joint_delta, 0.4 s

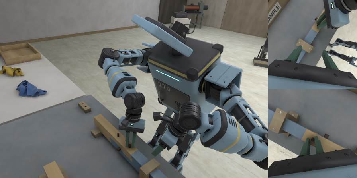R joints 128 1 -108 89 -91 60 50, 495 104 101, 24 20 -95, 64 -77 0, 17. L joints 89 60 -48 117 -85 90 -17, 462 243 186, 14 -39 -91, -94 -34 0, 70. Torso joints 423. Base. Camera 884 564 742, -57 -65 -50, -77 64 4

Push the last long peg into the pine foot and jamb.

R502502504499505503496512 B500500500
